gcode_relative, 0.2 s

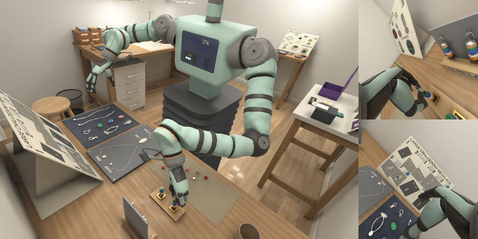R 413 -217 219, 0 0 -100, 100 0 0, 81, tips 13 -10 103, 18 89 104, 3 90 105. L 469 287 67, 0 0 -100, -26 -97 0, 3, tips 15 -27 90, 16 -48 91, 5 -37 54. Base. Camera 727 472 582, -63 -52 -57, -69 72 10

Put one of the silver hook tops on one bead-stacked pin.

T2 G91 G1 X0.4 Y0.0 Z0.0 A-0.3 B0.3 C0.1 S0.0
